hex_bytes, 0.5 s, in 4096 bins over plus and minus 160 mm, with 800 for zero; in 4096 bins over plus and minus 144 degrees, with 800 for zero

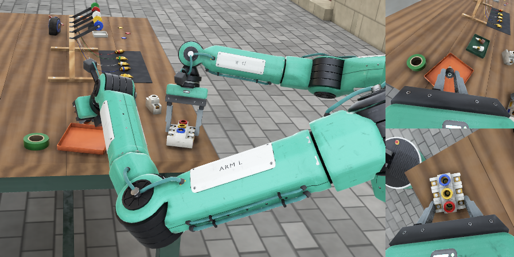R 30 633 1313, -3 95 -32, -99 0 10, 70. L -214 574 1213, -39 64 66, 86 0 51, 22. Camera 657, 4 43 90, 100 -9 0

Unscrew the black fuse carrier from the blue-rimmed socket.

7F08258268228007AC382800801800800800800E27
